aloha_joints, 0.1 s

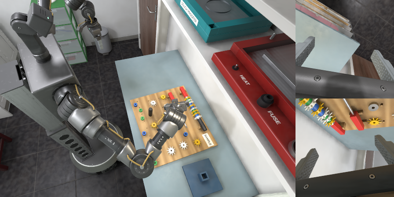R joints 41 63 -23 104 -69 -6 48, 579 -395 179, 57 44 -69, -79 51 -34, 110. L joints 150 28 -119 137 -53 37 -162, 349 189 334, 0 0 -100, 0 100 0, 110. Torso joints 770. Base. Camera 144 -731 1017, 30 46 -83, 84 -54 1
[2.611, 0.488, -2.075, 2.390, -0.924, 0.644, -2.830, 1.00, 0.718, 1.099, -0.402, 1.814, -1.205, -0.104, 0.838, 1.00, 0.770, 0.000, 0.000, 0.000]

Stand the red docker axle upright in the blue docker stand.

[2.609, 0.488, -2.077, 2.388, -0.925, 0.644, -2.833, 1.00, 0.775, 1.060, -0.443, 1.755, -1.256, -0.097, 0.811, 0.64, 0.770, 0.000, 0.000, 0.000]
